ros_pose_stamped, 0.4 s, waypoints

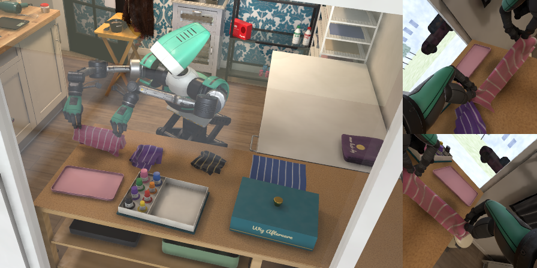R 681 -149 922, 5 2 -100, 78 63 5, 0, tips 17 43 123, 24 54 125, 6 53 124, -10 43 56, -22 42 51. L 600 32 922, 3 2 -100, -99 -14 -3, 0, tips 15 -38 125, 25 -49 125, 7 -51 126, -10 -43 56, -22 -42 51. Base. Camera 1556 1143 1993, -67 -46 -59, -61 79 7
right_pose: {position: {x: 0.6806, y: -0.1489, z: 0.9224}, orientation: {x: 0.431, y: 0.902, z: 0.019, w: 0.017}}
right_gripper: {position: 0.0000}
right_thumb: {thumb_x: 0.0168, thumb_y: 0.0426, thumb_z: 0.1232}
right_index: {index_x: 0.0245, index_y: 0.0542, index_z: 0.1252}
right_middle: {middle_x: 0.0065, middle_y: 0.0526, middle_z: 0.1240}
right_ring: {ring_x: -0.0105, ring_y: 0.0432, ring_z: 0.0559}
right_little: {little_x: -0.0220, little_y: 0.0418, little_z: 0.0511}
left_pose: {position: {x: 0.6000, y: 0.0324, z: 0.9224}, orientation: {x: -0.756, y: 0.654, z: -0.007, w: 0.017}}
left_gripper: {position: 0.0000}
left_thumb: {thumb_x: 0.0150, thumb_y: -0.0384, thumb_z: 0.1252}
left_index: {index_x: 0.0250, index_y: -0.0493, index_z: 0.1255}
left_middle: {middle_x: 0.0070, middle_y: -0.0506, middle_z: 0.1259}
left_ring: {ring_x: -0.0104, ring_y: -0.0427, ring_z: 0.0559}
left_little: {little_x: -0.0218, little_y: -0.0416, little_z: 0.0507}
base: {forward: 0.0000, left: 0.0000, turn_left: 0.000}

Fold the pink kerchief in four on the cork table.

right_pose: {position: {x: 0.6534, y: -0.1692, z: 0.9092}, orientation: {x: 0.432, y: 0.901, z: 0.026, w: 0.024}}
right_thumb: {thumb_x: 0.0173, thumb_y: 0.0581, thumb_z: 0.1168}
right_index: {index_x: 0.0216, index_y: 0.0449, index_z: 0.1212}
right_middle: {middle_x: 0.0055, middle_y: 0.0469, middle_z: 0.1212}
right_ring: {ring_x: -0.0107, ring_y: 0.0435, ring_z: 0.0558}
right_little: {little_x: -0.0214, little_y: 0.0415, little_z: 0.0514}
left_pose: {position: {x: 0.5736, y: 0.0118, z: 0.9093}, orientation: {x: -0.756, y: 0.654, z: -0.009, w: 0.032}}
left_thumb: {thumb_x: 0.0164, thumb_y: -0.0560, thumb_z: 0.1188}
left_index: {index_x: 0.0219, index_y: -0.0414, index_z: 0.1227}
left_middle: {middle_x: 0.0059, middle_y: -0.0422, middle_z: 0.1223}
left_ring: {ring_x: -0.0106, ring_y: -0.0430, ring_z: 0.0557}
left_little: {little_x: -0.0212, little_y: -0.0412, little_z: 0.0511}
base: {forward: 0.0000, left: 0.0001, turn_left: 0.000}
